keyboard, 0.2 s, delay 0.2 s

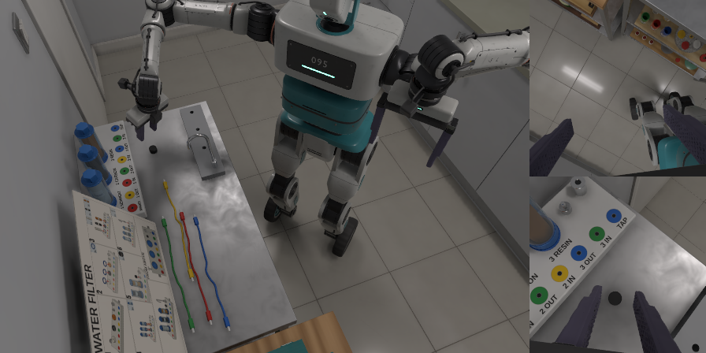R -388 1012 909, -27 94 21, 61 0 80, 46. L 318 734 607, 0 100 0, -86 0 50, 128. Base. Camera 1962, 0 81 58, 100 0 0

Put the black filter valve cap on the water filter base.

R> f5 s1 q12
